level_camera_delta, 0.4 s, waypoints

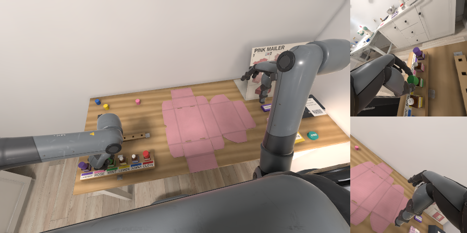R 291 391 387, 0 100 0, -21 0 98, 96, tips 17 -13 122, 29 106 123, 6 107 125, -18 107 121. L -285 620 188, 7 100 7, 69 -10 72, 10, tips 17 -28 123, 25 -64 125, 6 -45 64, -14 -43 57. Base. Camera 712, 0 83 56, 100 0 0

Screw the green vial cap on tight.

R500500500 L500491501501463500504t500503500i500497500m500501501r500500500 B500500500
